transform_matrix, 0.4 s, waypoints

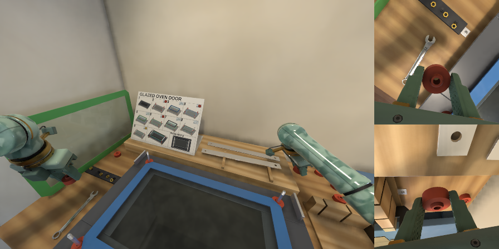R 567 -482 101, -1 -52 -85, 100 -4 1, 36. L 461 383 186, 25 3 -97, 10 -99 0, 37. Base. Head 0 30. Camera 196 0 534, 87 0 -50, 0 -100 0
right matrix: 0.041 0.999 -0.013 0.567 0.853 -0.042 -0.521 -0.482 -0.521 0.010 -0.854 0.101; gripper: 0.036
left matrix: 0.963 0.101 0.249 0.461 0.098 -0.995 0.026 0.383 0.250 -0.001 -0.968 0.186; gripper: 0.037
base: 0.000 0.000 0.000
head: 0.002 0.523

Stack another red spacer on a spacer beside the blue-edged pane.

right matrix: 0.404 0.880 -0.249 0.493 0.749 -0.474 -0.462 -0.347 -0.525 0.000 -0.851 0.158; gripper: 0.032
left matrix: 0.963 0.101 0.249 0.461 0.098 -0.995 0.026 0.383 0.251 -0.001 -0.968 0.186; gripper: 0.032
